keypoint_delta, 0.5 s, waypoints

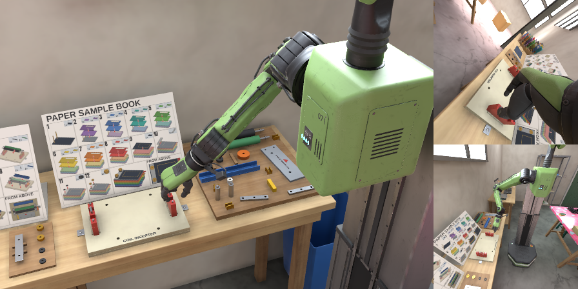R -131 934 1048, -10 95 29, -94 1 -35, 18, tips 15 23 125, 15 70 125, 6 43 74, -10 41 66. Base. Camera 1052, -1 58 81, 100 1 0

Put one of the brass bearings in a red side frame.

R495502499498500498507500501t500501500i500499500m500501500r500499500 B468500500
